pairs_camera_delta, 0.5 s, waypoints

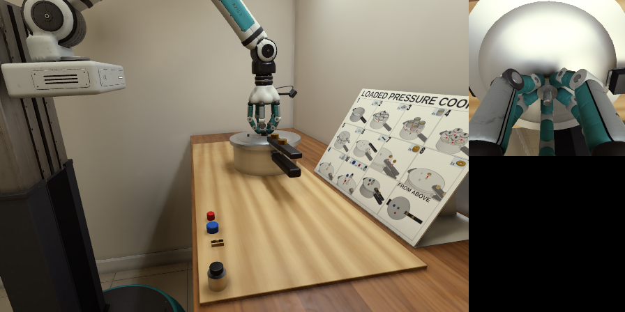R 104 -93 922, 5 95 30, -78 22 -59, 21, tips 0 -18 147, 18 -6 147, 12 16 147, -11 15 147, -18 -6 146. Base. Camera 328, -4 -95 -30

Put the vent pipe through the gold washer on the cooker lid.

position x=+0 y=+1 z=-2 rotation rx=-0.4 ry=-6.9 rz=-2.0 grip=+3 thumb thumb_x=+0 thumb_y=-1 thumb_z=+0 index index_x=+2 index_y=-1 index_z=+0 middle middle_x=+1 middle_y=+2 middle_z=+0 ring ring_x=+0 ring_y=+1 ring_z=+0 little little_x=-2 little_y=-1 little_z=+0 | base forward=+0 left=+0 turn_left=+0.0
